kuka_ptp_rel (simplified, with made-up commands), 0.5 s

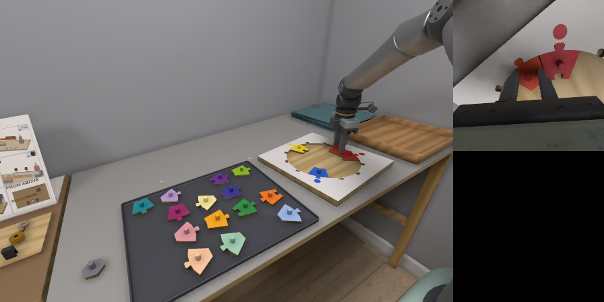R joints 47 54 16 75 -16 53 -91, 548 -382 37, 1 0 -100, -90 44 -1, 32. Torso joints 496. Base. Camera 95 323 437, 79 -39 -47, -47 -88 -7

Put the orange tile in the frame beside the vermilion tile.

PTP_REL {A1 -0.74, A2 -5.67, A3 0.58, A4 5.33, A5 0.78, A6 0.34, A7 1.80}
